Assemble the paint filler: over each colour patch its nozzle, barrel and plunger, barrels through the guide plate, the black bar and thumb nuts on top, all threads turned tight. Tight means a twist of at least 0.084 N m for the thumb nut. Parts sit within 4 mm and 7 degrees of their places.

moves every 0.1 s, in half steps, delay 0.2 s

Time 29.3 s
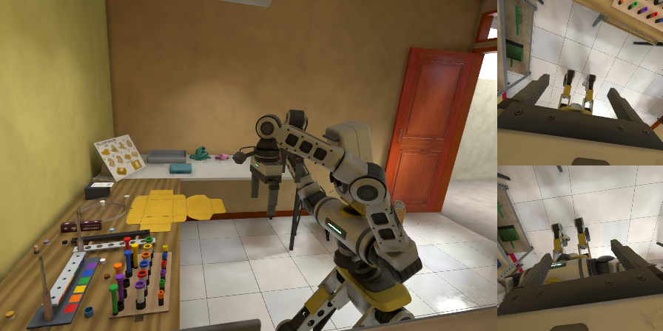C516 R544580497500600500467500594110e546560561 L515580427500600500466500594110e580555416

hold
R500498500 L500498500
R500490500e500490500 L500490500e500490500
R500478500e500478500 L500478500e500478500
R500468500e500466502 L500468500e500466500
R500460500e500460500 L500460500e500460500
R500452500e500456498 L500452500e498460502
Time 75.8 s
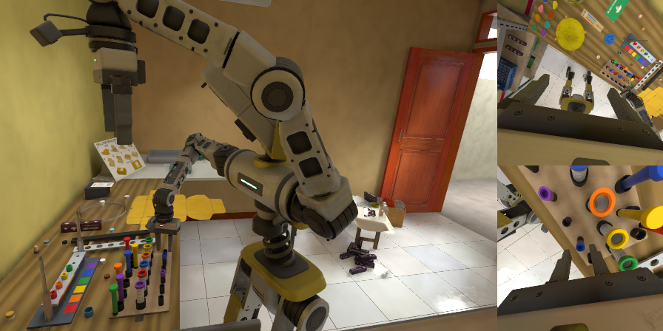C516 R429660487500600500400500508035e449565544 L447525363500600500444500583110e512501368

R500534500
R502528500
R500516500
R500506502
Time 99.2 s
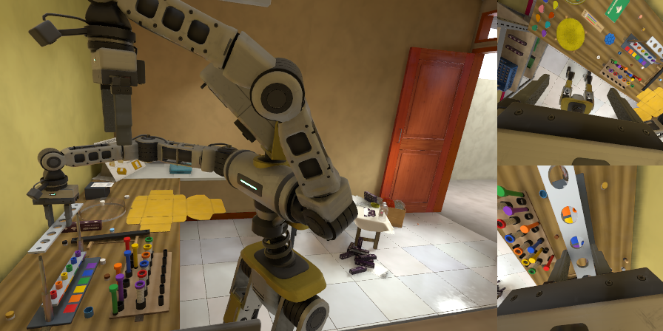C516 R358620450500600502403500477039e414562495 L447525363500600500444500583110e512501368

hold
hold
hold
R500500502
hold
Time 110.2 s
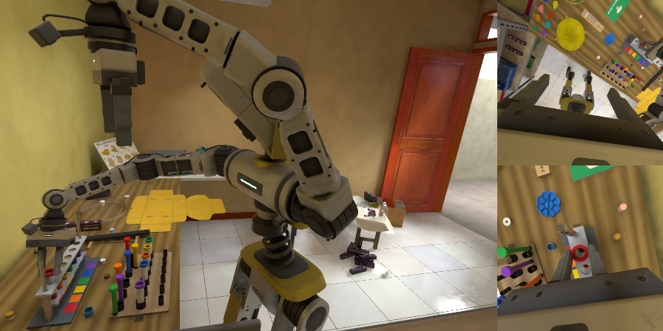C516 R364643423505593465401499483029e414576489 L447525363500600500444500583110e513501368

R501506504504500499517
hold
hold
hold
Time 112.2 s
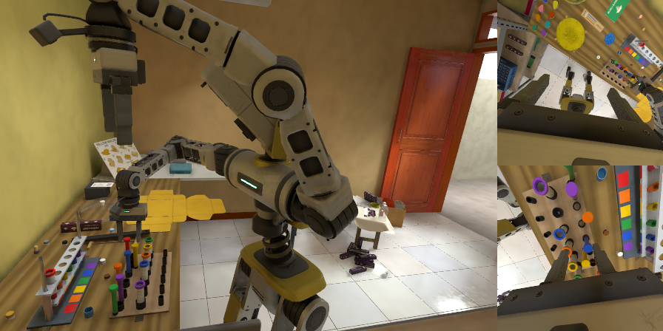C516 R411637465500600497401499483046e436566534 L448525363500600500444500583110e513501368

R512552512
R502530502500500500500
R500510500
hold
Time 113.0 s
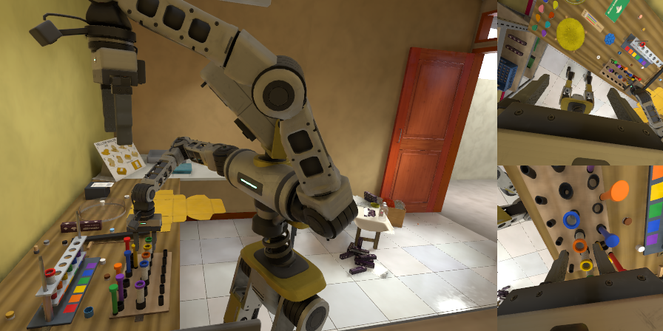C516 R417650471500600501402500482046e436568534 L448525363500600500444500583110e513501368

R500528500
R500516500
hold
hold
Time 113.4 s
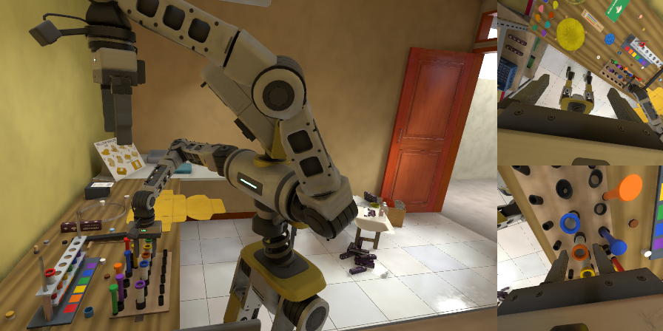C516 R417656471500600501402500482046e434569532 L447525363500600500444500583110e513501368

R500500500
R500500500500500500473
hold
hold
hold
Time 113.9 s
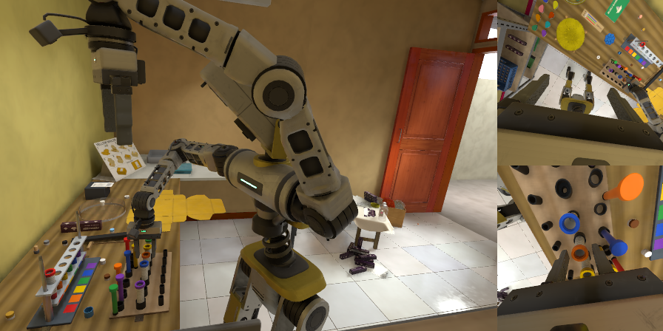C516 R417656471500600501402500482029e434569532 L447525363500600500444500583110e513501368

R500496500
R500474500
R498446500
R496422497
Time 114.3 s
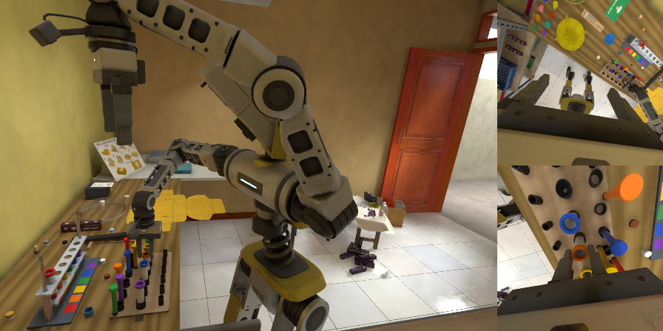C516 R417654471500600501402500482029e435569533 L447525363500600500444500583110e513501368

R493406495
R482404485500500502500
R465412475499500504500
R443436462499500508500e466490469 Le500502500
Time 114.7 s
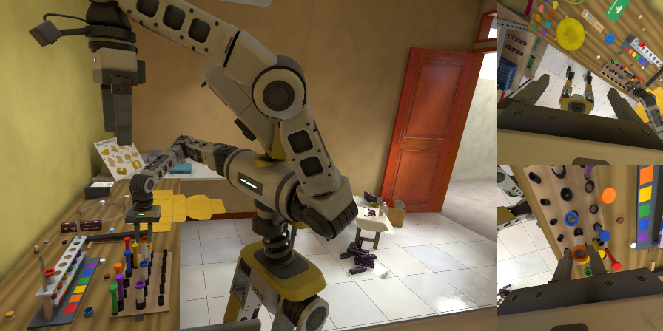C516 R415635469499600501402499482029e438565536 L448525363500600500444500583110e513501368

R426460449498500512500
R415480441498500514500
R413496441498500514500
R411500441498500514500
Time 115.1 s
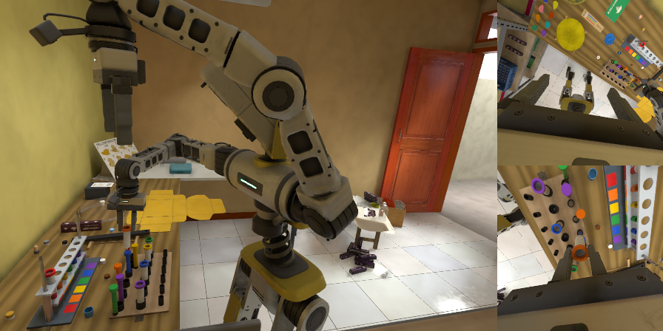C516 R400625459492600500402492482029e429564527 L447525363500600500444500583110e513501368

R410500439496500514500
R412500439496500514500
R411502441498500514500e465498430
R415508441498500514500
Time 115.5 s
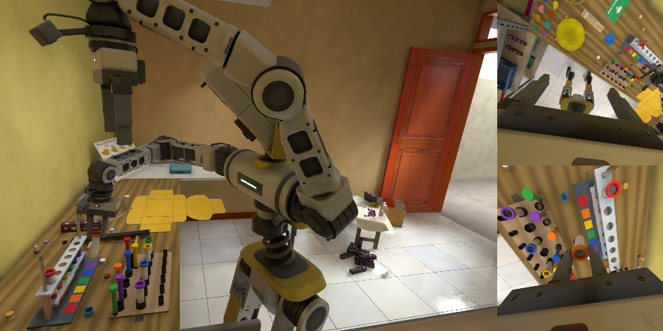C516 R381625446483598498403483483029e420565513 L447525363500600500444500583110e513501368

R423516447498500514500
R450530467
R480536487497500504500
R494526499
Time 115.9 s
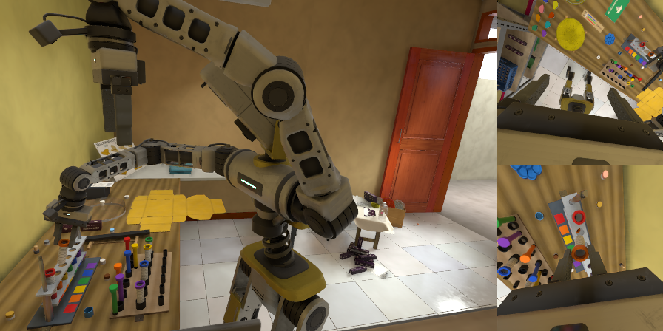C516 R366628435475597497405475483029e415566499 L447525363500600500444500583110e513501368

hold
hold
hold
R502512500500500502500
R502524500499500504500
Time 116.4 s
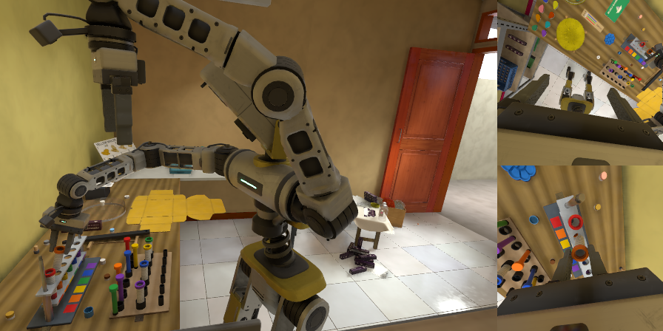C516 R365632435474597496405474483029e415568499 L447525363500600500444500583110e513501368

R502522500
R502512500500500498500
R498506500504500488500
R490506499505500477500
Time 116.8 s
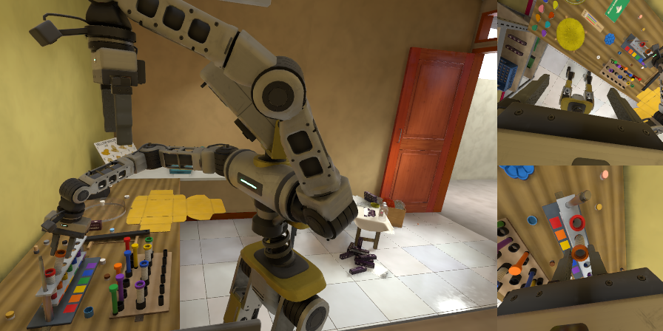C516 R366635435473596496405473483029e415569499 L447525363500600500444500583110e513501368

R482512495507500467500
R480520495507500467500
R488528496503500478500
R496536499
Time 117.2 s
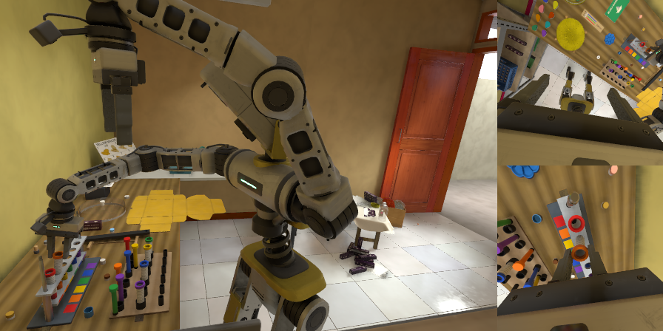C516 R363638435492600500402492483029e413571487 L447525363500600500444500583110e513501368

R498542502
R498544502
R500558500
R500558502e501518490
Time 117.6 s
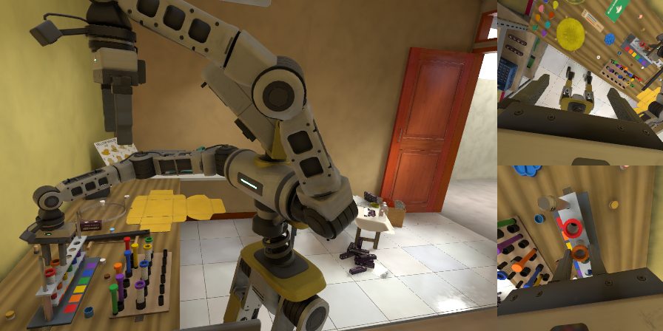C516 R362643434498600500402498483029e413574483 L448525363499600500444500583110e513501368

R501536504
R501512506
R501506506
hold
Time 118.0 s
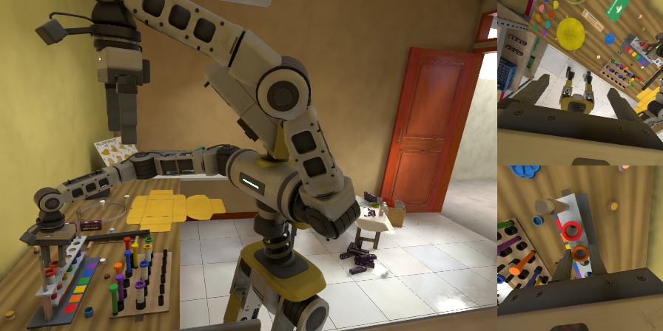C516 R362644434497600500402497483029e413574483 L448525363499600500444500583110e513501368

hold
hold
R501506504502500498517
hold
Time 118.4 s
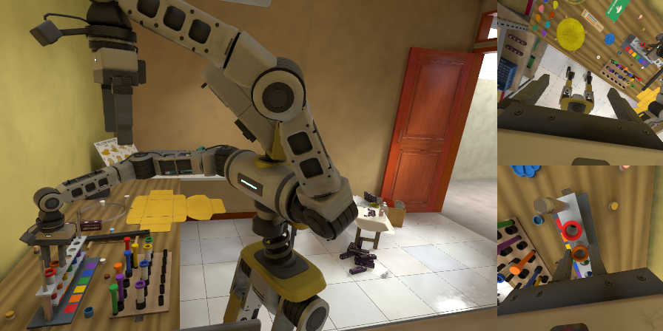C516 R362644434498600500402498482029e413574483 L448525363500600500444500583110e513501368

hold
hold
R500494500500502500500
R502474502500506500500
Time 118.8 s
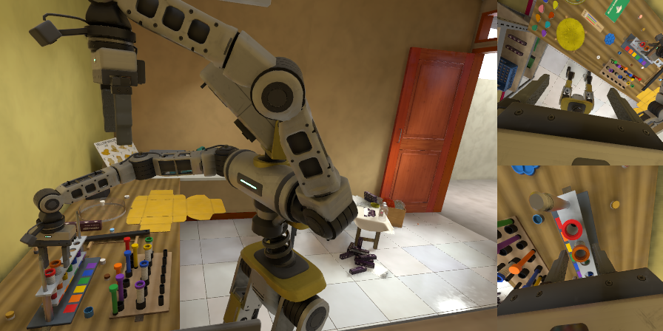C516 R362645434498600501402499482046e413574483 L447525363500600500444500583110e513501368

R507454507500512500500
R530458529500520500500
R553472550500524500500
R567488566500526498500e520484598
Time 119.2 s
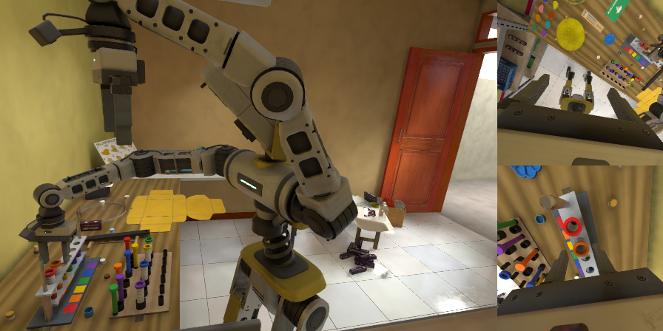C516 R363638435498600501401498489046e413570489 L447525363500600500444500583110e513501368

R573496569500524498500e529486597
R575502569500524498500e535488594
R575502569500524498500
R575502569498524498500
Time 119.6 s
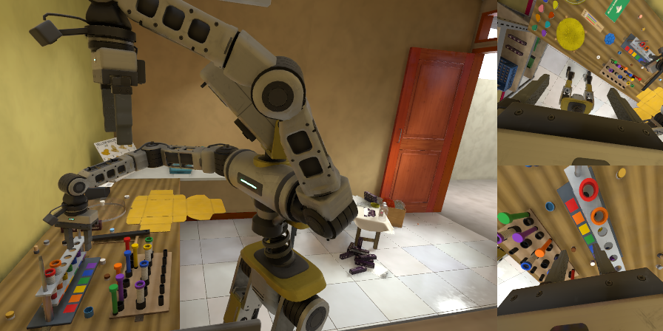C516 R378635449498600501400498507046e419567510 L447525363500600500444500583110e513501368

R575502571500524498500
R575502571500524498500
R575502569500524498500
R573508569500524498500
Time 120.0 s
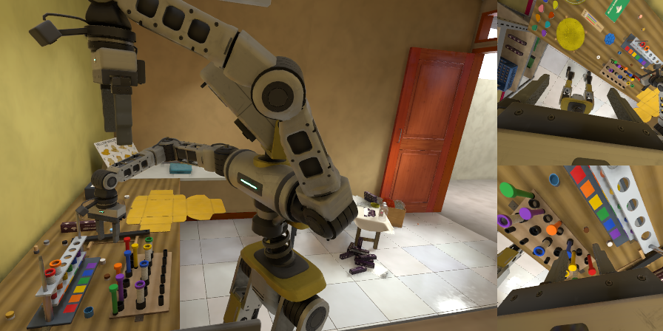C516 R394635464499600501403499525046e430566528 L447525363500600500444500583110e513501368

R570516564500524498500
R559536555500520498500
R544554543500514498500
R527556524
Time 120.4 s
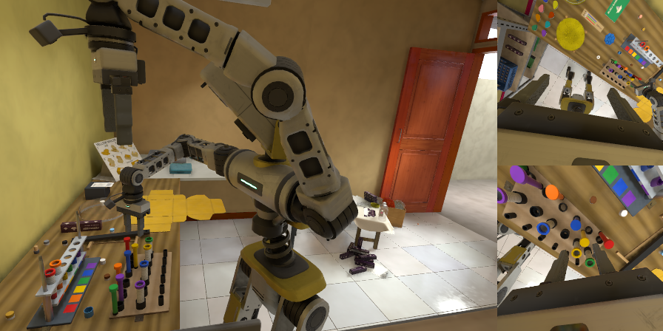C516 R409638479500600501409499542046e444564540 L447525363500600500444500583110e513501368

R511546510
R502526502
hold
hold
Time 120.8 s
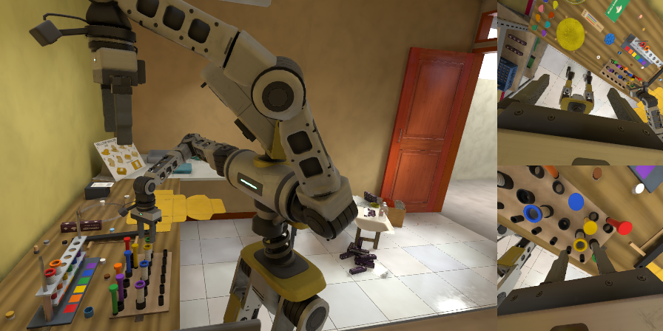C516 R414649483500600501411500546046e445565541 L447525363500600500444500583110e513501368

hold
R498516500
R498532500
R500536500
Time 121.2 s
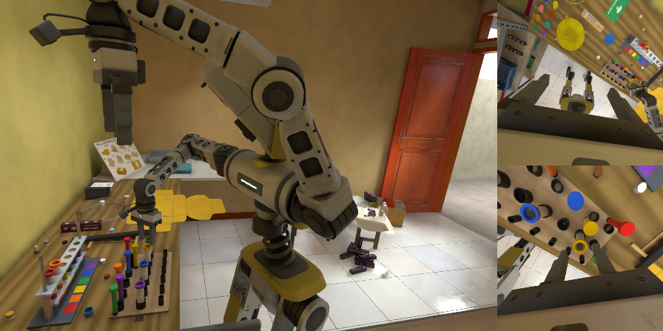C516 R414650483500600501411500546046e444565541 L448525363500600500444500583110e513501368

R502530500
R500516500
hold
hold
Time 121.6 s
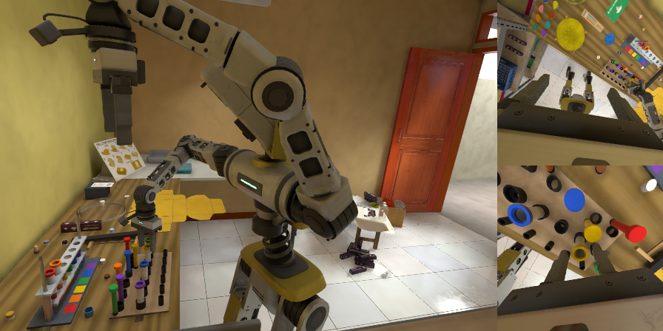C516 R414656484501600501411500546046e442566539 L447525363500600500444500583110e513501368

hold
R500500500500500500473
hold
hold
hold
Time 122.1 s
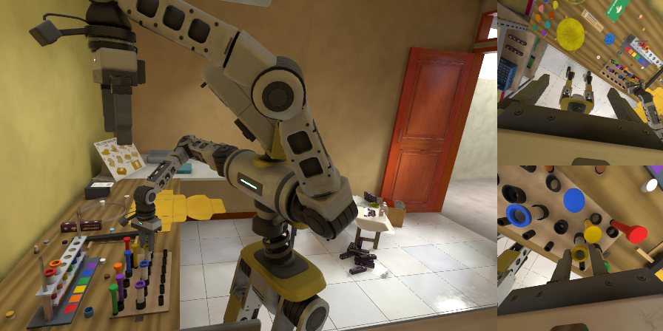C516 R414656483500600501411500546030e442566539 L447525363500600500444500583110e513501368

R500486500
R500462500
R500434500
R500414500
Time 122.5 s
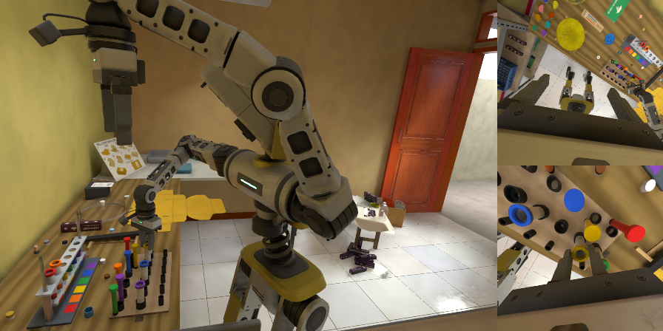C516 R414653483500600501411500546030e443565540 L447525363500600500444500583110e513501368

R494404497
R489400492
R475412480502498502500
R454434465503494507500
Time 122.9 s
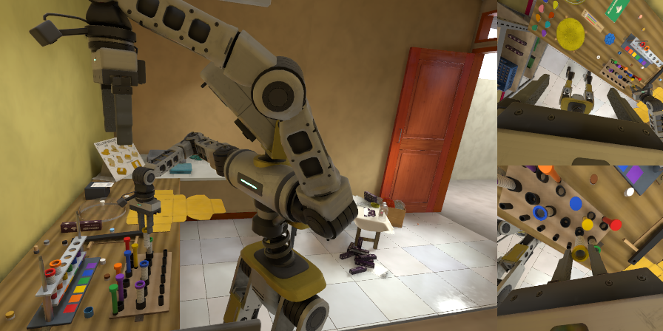C516 R413632483500600501411500546030e448563543 L447525363500600500444500583110e513501368

R436460451503490508500
R424484441505488511500
R418496436504488513500e430502436 Le500500498
R418500436504488513500
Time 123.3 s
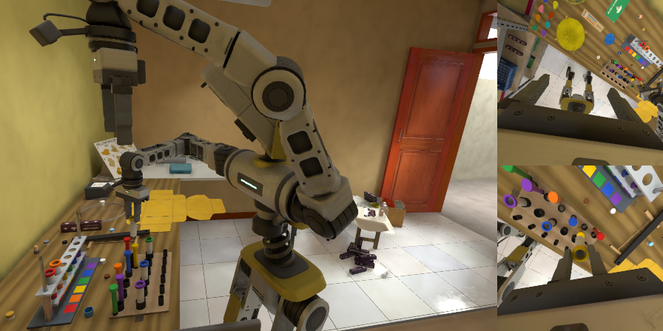C516 R400623473494600504409493540030e437565535 L447525363500600500444500583110e513501368

R416498436504488515500
R418500436504488513500
R418500436502488512500
R418500436502488512500
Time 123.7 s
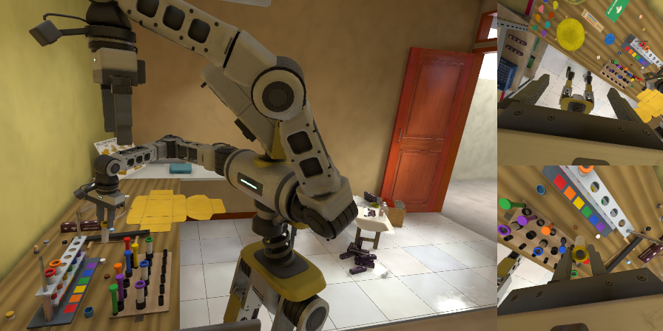C516 R382622459485599506406484531030e424565519 L447525363500600500444500583110e513501368

R422510440504488513500
R431526448505488511500e472506429
R451540463503492508500e483510449
R476544482e492514473
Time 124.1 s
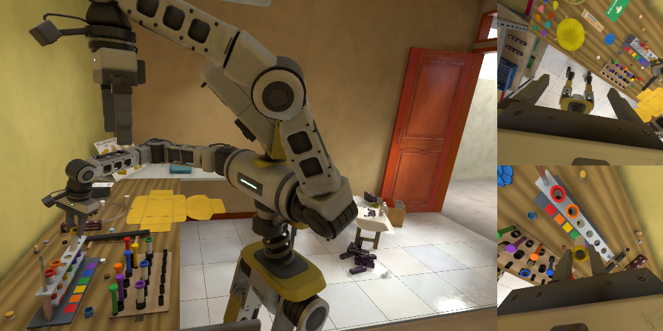C516 R366625446477597507406476522030e416566503 L447525363500600500444500583110e513501368

R494538497
hold
hold
hold
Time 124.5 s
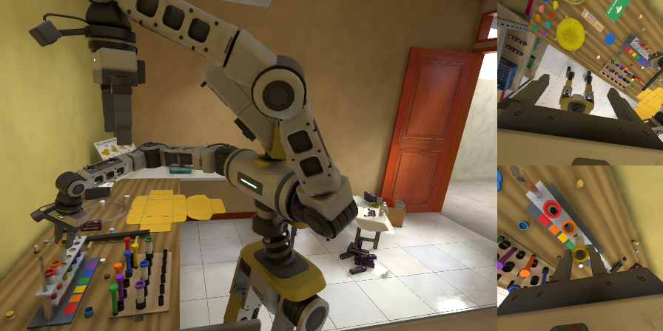C516 R363632444475596507406474521030e415568500 L447525363500600500444500583110e513501368

R502512500
R502524500498500502500
R504522501
R504512501
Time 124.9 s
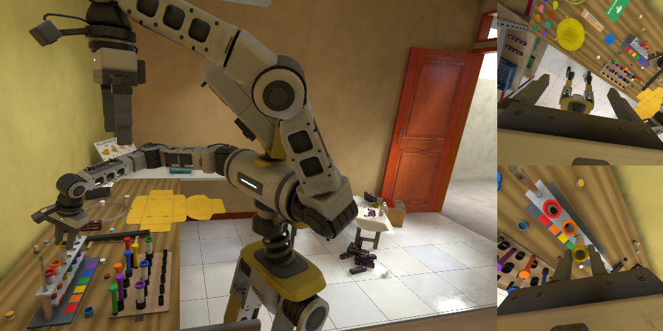C516 R363634444474596507406473521030e415569500 L447525363500600500444500583110e513501368

R498506500498500488500
R490506501495500475500
R483512504493500467500
R481520505493498465500
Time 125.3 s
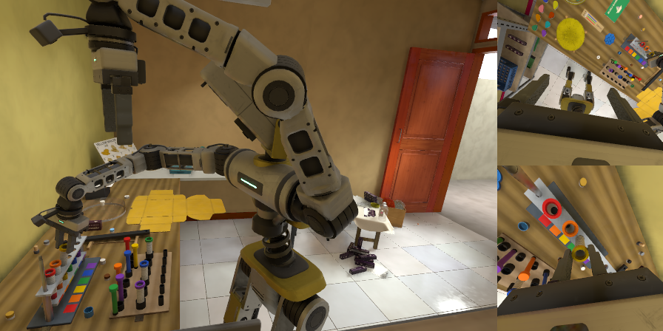C516 R362636444482598504404482522030e415570498 L447525363500600500444500583110e513501368

R488530502495498477500
R496538499
R500542500
R500544500
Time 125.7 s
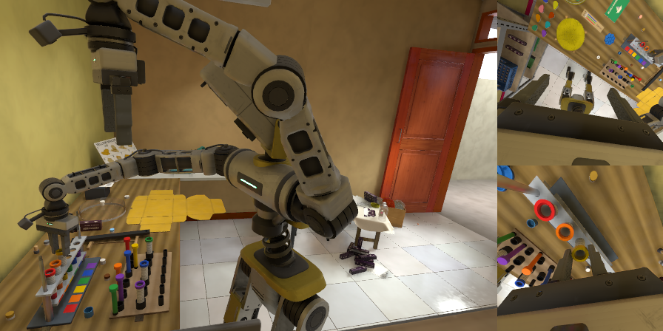C516 R359642444500600501402500521030e414574490 L447525363500600500444500583110e513501368

R500558500
R500560500
R503536505
R503512508
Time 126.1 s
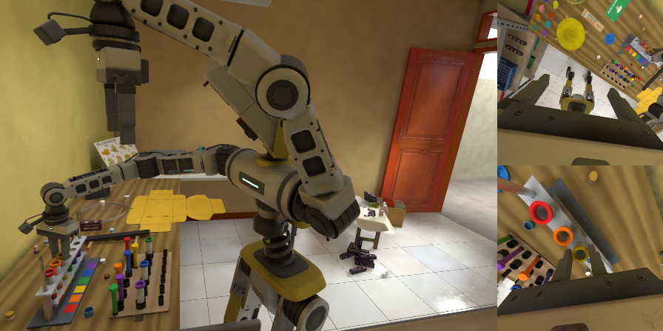C516 R359644444498600500402498522030e414575488 L449525363499600500444500583110e513500368

R503506508
hold
R503504505
hold
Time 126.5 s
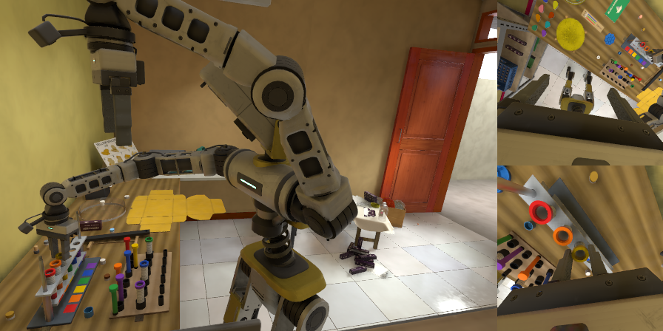C516 R359644444499600499402499521030e414575490 L447525363500600500444500583110e513501368

R501504504502502498516
hold
hold
hold
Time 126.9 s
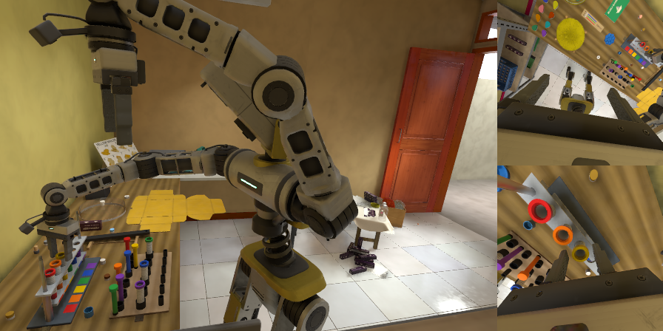C516 R359644445499600500402499522046e414575490 L447525363500600500444500583110e513501368

R500496500
R502476500e497482506
R509456507
R532456531
R554472558
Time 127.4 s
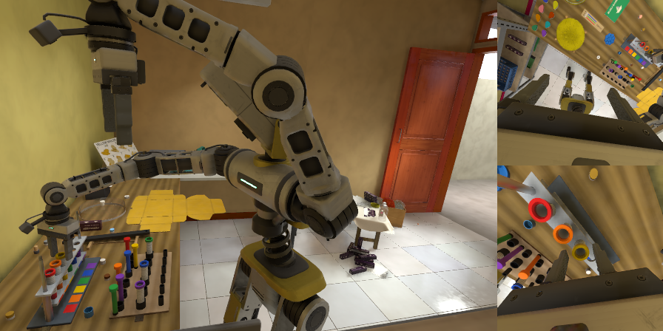C516 R360641445499600501402499522046e414572492 L447525363500600500444500583110e513501368

R569488570500500498500
R572498573
R572502573
R572502573
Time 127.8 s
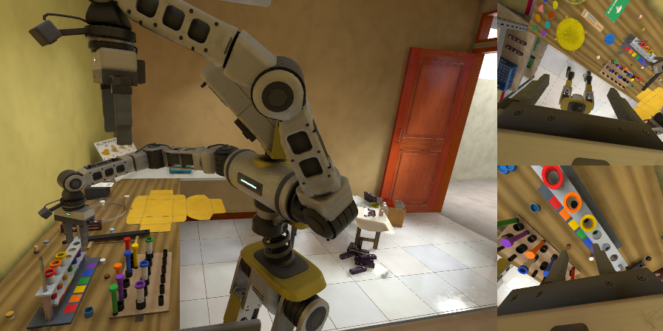C516 R372635457499600501402499522046e420570513 L447525363500600500444500583110e513501368

R574502573
R574502573
R572502573
R573502571
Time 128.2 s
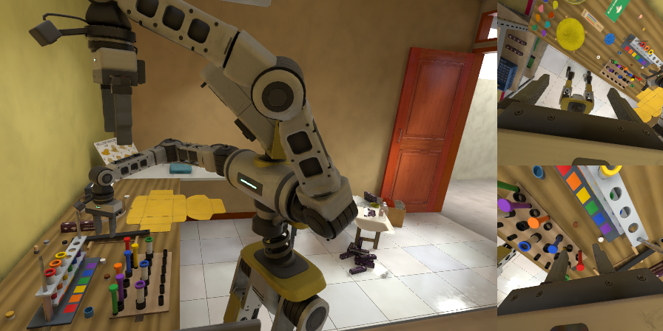C516 R387635473499600501402499522046e433567531 L447525363500600500444500583110e513501368

R573506571
R569514568
R558536559e557488536
R544554545
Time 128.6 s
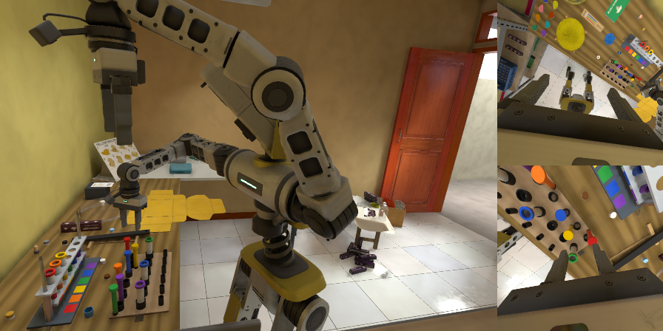C516 R403636488499600501402499522046e449562544 L447525363500600500444500583110e513501368

R525556526500500498500
R510546512
R502526502
hold
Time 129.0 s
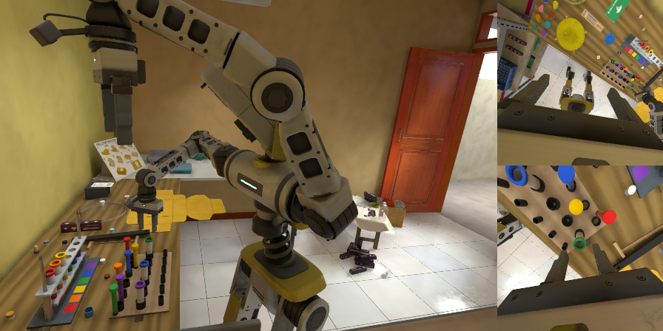C516 R411647496500600501402500522046e453561546 L447525363500600500444500583110e512501368

hold
hold
R498516500
R498532500
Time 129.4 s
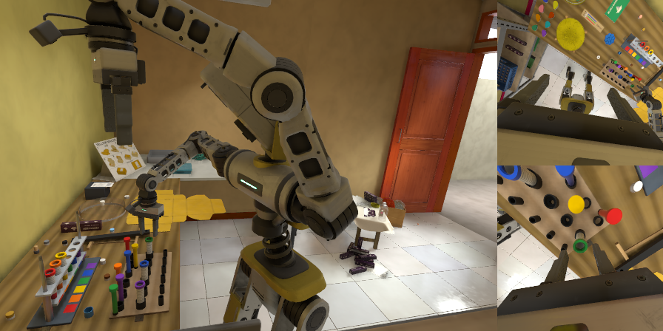C516 R411649497500600501402500522046e452562546 L447525363500600500444500583110e512501368

R500536500
R502530500
R500516500
hold
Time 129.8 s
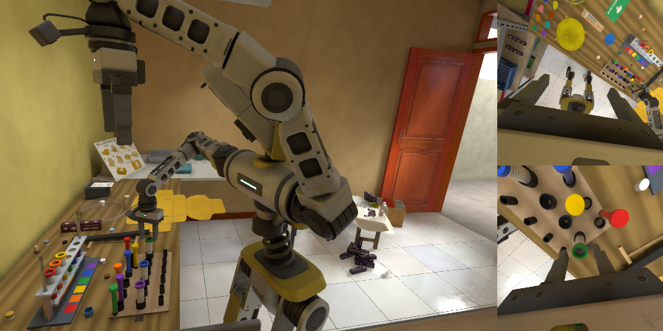C516 R411656496500600501402500522046e449563544 L447525363500600500444500583110e512501368

R500500500
hold
R500500500500498500473
hold
hold
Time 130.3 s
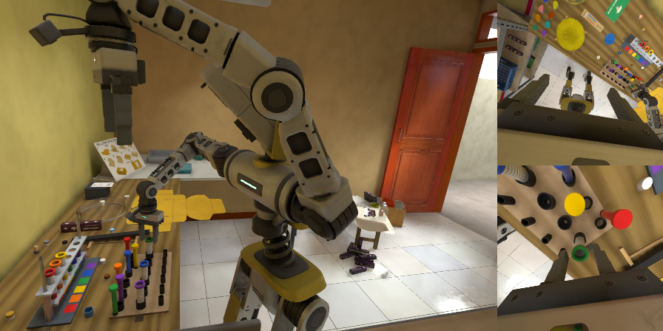C516 R411656497500600501402500522041e449563544 L447525363500600500444500583110e512501368

hold
R500496500
R500472500
R500444500
R496418497
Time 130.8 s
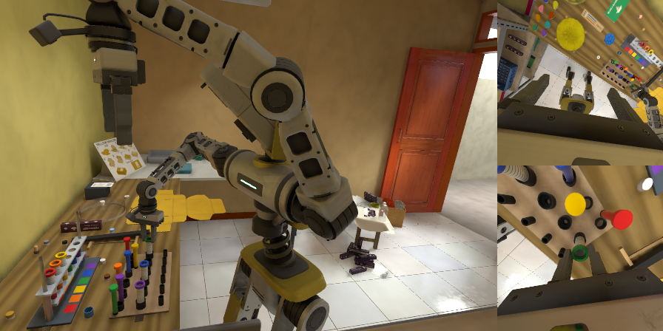C516 R411655497500600501402500521029e450562544 L447525363500600500444500583110e512501368

R491404493
R479402481502500502500
R464412469501502504500
R444438452503500507500
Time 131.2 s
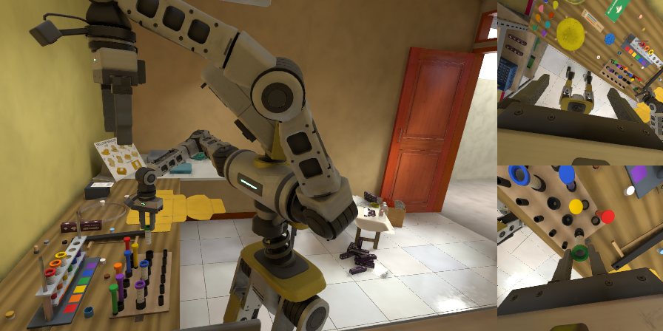C516 R409637495499600501402499521029e454560547 L448525363500600500444500583110e512501368

R426464441503500510500
R417486432502500512500
R415496429502500514500e423516443
R415500429502500514500e428510437
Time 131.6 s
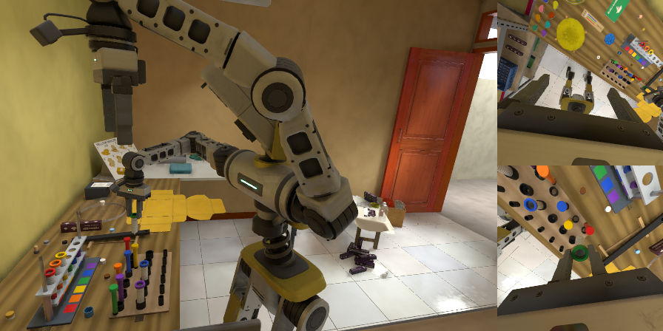C516 R396625484493600503403493522029e441564538 L447525363500600500444500583110e512501368

R415500429502500514500e435508432
R415500431504500515500
R417500432504500513500
R419506432502500512500
